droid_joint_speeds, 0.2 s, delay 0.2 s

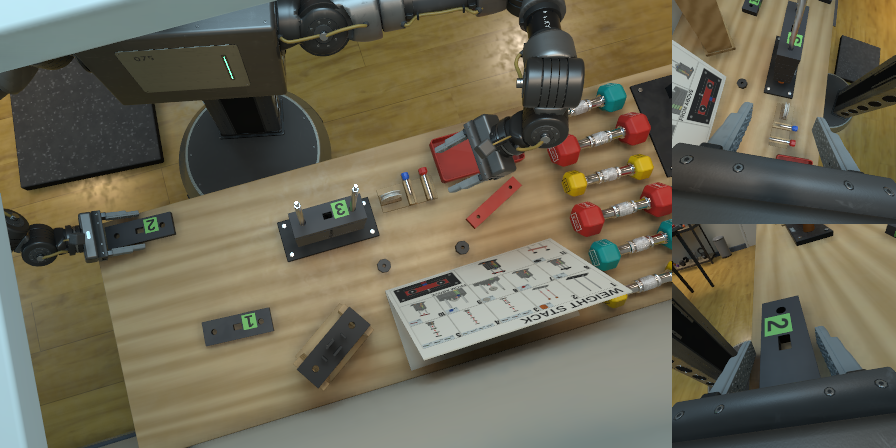R joints 70 62 -112 108 -18 37 -144, 369 -213 16, -16 90 -41, 98 18 0, 72. L joints 33 101 -15 108 -82 49 -144, 344 485 288, 13 -63 -77, -98 -21 0, 72. Torso joints 696. Base. Camera 628 241 1311, -18 2 -98, 7 100 0

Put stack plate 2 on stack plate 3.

[0.01, 0.01, 0.00, 0.02, -0.01, -0.01, 0.00, 0.73, 0.01, 0.00, -0.01, 0.00, 0.00, 0.00, 0.00, 0.35, 0.000, 0.000, 0.000, 0.00]
